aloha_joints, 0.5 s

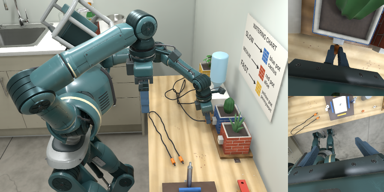R joints 6 140 29 98 -32 106 -151, 294 -293 1301, 0 0 -100, 0 -100 0, 110. L joints 89 18 -97 74 81 -76 59, 572 67 913, 21 0 -98, 0 -100 0, 12. Torso joints 388. Base. Camera 308 -950 1744, -2 83 -56, 100 0 -4
[1.552, 0.307, -1.700, 1.298, 1.410, -1.327, 1.022, 0.11, 0.105, 2.451, 0.500, 1.716, -0.555, 1.853, -2.643, 1.00, 0.388, 0.000, 0.000, 0.000]

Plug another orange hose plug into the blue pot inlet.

[1.555, 0.279, -1.707, 1.221, 1.413, -1.299, 0.979, 0.00, 0.089, 2.458, 0.502, 1.696, -0.556, 1.858, -2.652, 1.00, 0.384, 0.000, 0.000, 0.000]
